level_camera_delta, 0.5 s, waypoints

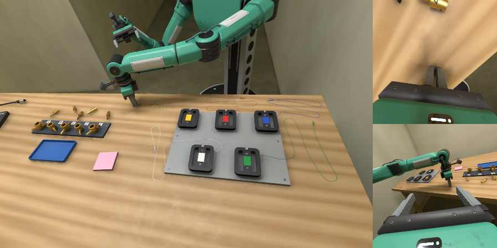R -363 401 981, 36 16 -92, -93 14 -34, 110. L -333 574 690, 0 100 0, -29 0 96, 7. Camera 586, -10 74 67, 99 13 0

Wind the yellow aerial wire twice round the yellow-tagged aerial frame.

R500500500 L481504508500498501502
